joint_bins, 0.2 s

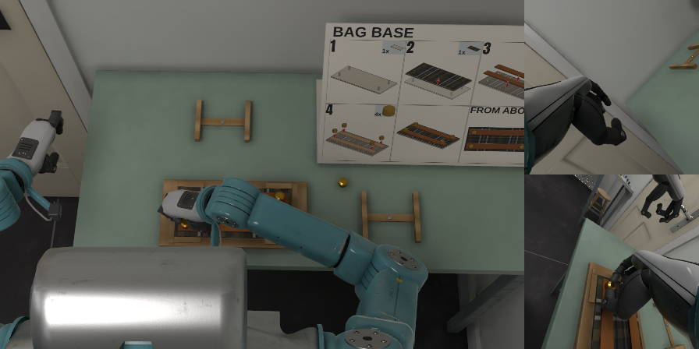R joints 43 19 -65 107 38 -66 5, 387 39 22, 0 0 -100, 42 91 0, 4, tips 16 33 106, 19 60 109, 7 45 69. L joints 38 70 -56 125 4 -44 72, 504 274 119, 41 -7 -91, -89 16 -42, 19, tips 17 -23 106, 17 -70 108, 6 -43 74. Torso joints 308. Base. Camera -52 -124 1310, 39 2 -92, 3 -100 -1

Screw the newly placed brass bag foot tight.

128 128 128 128 128 128 128 21 129 123 129 127 134 129 128 128 128 128 128 128 128 128 128 128 50 128 128 128 128 128 128 128 128 128 128 128 128 128
